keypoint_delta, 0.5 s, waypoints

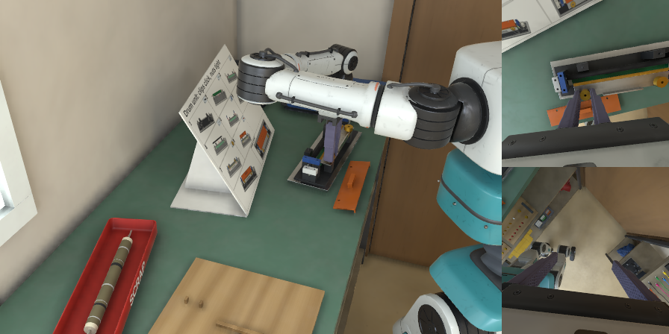R 788 461 1175, 0 100 0, 96 0 28, 128. L 213 713 1137, 0 100 0, 45 0 89, 22. Base. Camera 782, 0 55 83, 100 -1 0

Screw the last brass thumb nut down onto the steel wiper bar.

R500500500 L500502500496500476504500525 B500500500
